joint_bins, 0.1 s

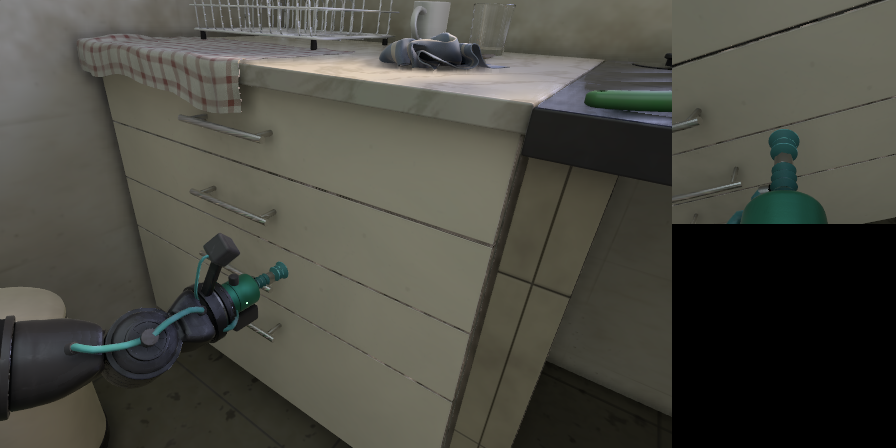R joints -69 73 50 50 -51 24 50, 260 709 32, 5 100 -3, 100 -5 -3, 40. Torso joints 238. Camera 569 399 337, -51 72 -47, 80 60 3

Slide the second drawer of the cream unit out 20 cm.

129 127 129 129 128 132 126 255 128
